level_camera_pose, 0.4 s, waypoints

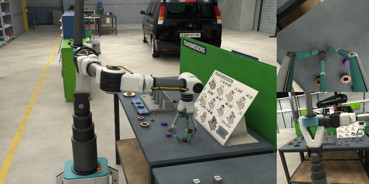R 225 650 1219, 0 100 0, -66 0 75, 35, tips 0 -23 199, 21 12 200, -21 12 200. Base. Camera 665, 0 32 95, 100 0 0
R556662555500600500434500575035t500500500i500500500m500500500 B500500500

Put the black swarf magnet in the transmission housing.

R556663555500600500434500575022t500508500i492496500m508496500
